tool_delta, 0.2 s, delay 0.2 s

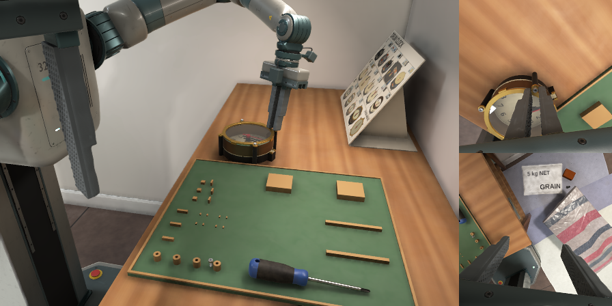R -156 161 216, 0 100 0, -74 0 -67, 92. L 124 425 942, -15 98 -12, 66 1 -75, 13. Base. Camera 508, 0 48 88, 100 0 0

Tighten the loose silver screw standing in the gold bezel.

R500500500 L503501500499510500500 B500500500
